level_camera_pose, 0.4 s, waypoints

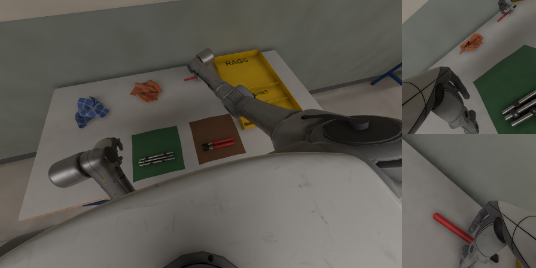R -30 659 752, 0 100 1, -37 -1 93, 17, tips 16 28 122, 17 74 123, 7 47 80, -11 44 71. L -353 575 180, 0 100 0, 24 0 -97, 14, tips 16 -29 123, 18 -72 124, 7 -47 80, -11 -43 71. Base. Camera 1462, 0 90 44, 100 0 0
R493665438500600501463499593017t500500500i500500500m500500500r500500500 L412644295500600500524500403014t500500500i500500500m500500500r500500500 B500500500

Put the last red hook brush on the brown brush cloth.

R493665438500600500463500593006t502508500i501494501 Lt500499500
